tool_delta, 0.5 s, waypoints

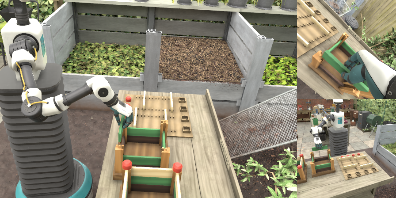R -80 803 1056, -8 100 1, 98 7 16, 8, tips 16 34 125, 22 57 127, 4 56 126, -13 51 122, -28 51 109. Base. Camera 1045, 3 53 85, 100 -5 0

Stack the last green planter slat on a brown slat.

R499504568500500500492t499515495i499489496m500499500r500497499 B500500500
